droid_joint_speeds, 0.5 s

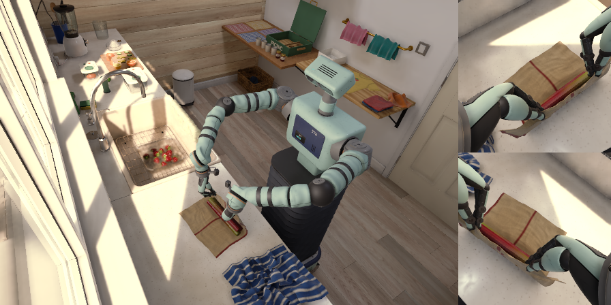R joints 92 33 -96 63 139 -78 65, 521 -60 1017, -64 18 -74, 76 9 -64, 0, tips 11 39 105, 19 42 105, 4 47 104. L joints 94 41 -101 76 134 -69 80, 506 73 1018, -59 -33 -74, -76 -9 64, 0, tips 14 -35 106, 19 -42 105, 4 -40 107. Torso joints 341. Base. Camera 966 700 2063, -41 -62 -67, -86 51 6

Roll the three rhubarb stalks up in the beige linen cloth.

[0.00, 0.00, 0.00, -0.01, 0.00, 0.00, 0.00, 0.99, 0.000, 0.000, 0.000, 0.000, 0.000, 0.000, 0.000, 0.000, 0.000, 0.00, 0.00, 0.00, 0.00, 0.00, 0.00, 0.00, 1.00, 0.000, 0.000, 0.000, 0.000, 0.000, 0.000, 0.000, 0.000, 0.000, 0.000, 0.000, 0.000, 0.000]
